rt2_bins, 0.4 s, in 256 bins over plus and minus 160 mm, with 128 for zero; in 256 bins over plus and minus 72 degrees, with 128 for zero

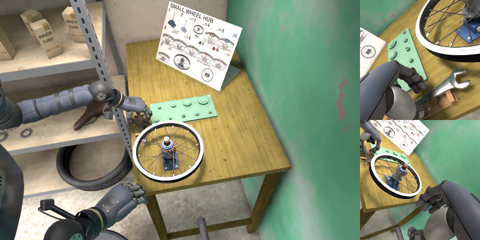R 344 31 192, 18 19 -97, 69 68 26, 40, tips 15 20 124, 21 75 125, 4 74 126, -12 75 122, -27 77 109. L 384 442 32, 2 0 -100, -100 -3 -2, 25, tips 15 -27 124, 24 -67 125, 6 -67 125, -10 -40 66, -21 -39 60. Base. Camera 475 -289 897, 6 63 -77, 98 -17 -6

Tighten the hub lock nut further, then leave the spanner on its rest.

0 128 128 128 128 128 128 148 128 128 128 128 128 128 128 128 128 128 128 128 128 128 128 127 128 127 128 133 128 188 128 128 128 128 128 128 128 128 128 128 128 128 128 128 128 128 128 128
